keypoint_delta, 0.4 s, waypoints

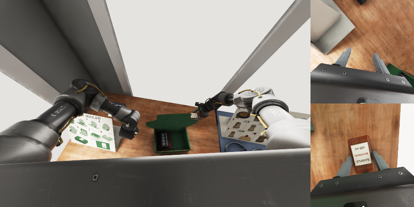R 349 827 410, -33 94 1, 3 0 100, 62. L -172 736 236, -14 95 30, 91 0 41, 65. Base. Camera 850, 0 84 54, 100 0 0

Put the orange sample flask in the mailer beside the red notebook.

R500493500500499506500499494 L500500500
